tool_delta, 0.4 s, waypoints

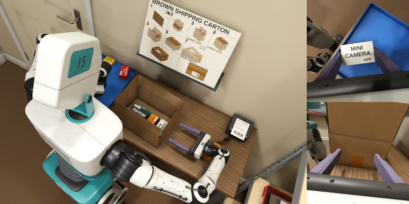R 232 1202 569, -80 24 55, 56 0 83, 100. L -245 1227 776, -35 93 -9, -24 0 97, 89. Base. Camera 1293, 8 84 53, 100 -9 0

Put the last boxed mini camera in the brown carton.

R500500500500500500500 L528472360518491474490 B500500500
